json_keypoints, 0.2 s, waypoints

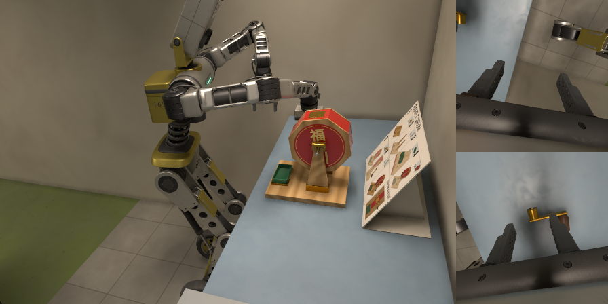R 495 88 97, 3 16 -99, 98 -19 0, 50. L 310 130 198, -2 0 -100, -99 11 2, 78. Base. Camera 425 -1307 808, -18 85 -49, 98 14 -11
{"right": {"points": [491.6, 68.0, 215.5, 460.3, 94.3, 97.3, 529.4, 81.0, 97.0]}, "left": {"points": [311.8, 129.7, 317.7, 260.7, 135.4, 198.6, 358.5, 124.5, 196.8]}, "base": [0.0, 0.0, 0.000]}

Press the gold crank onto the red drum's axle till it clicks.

{"right": {"points": [490.1, 70.2, 187.0, 459.6, 99.0, 69.2, 528.7, 86.0, 69.1]}, "left": {"points": [311.7, 129.5, 317.6, 260.6, 135.3, 198.5, 358.5, 124.3, 196.7]}, "base": [0.1, 0.0, 0.000]}
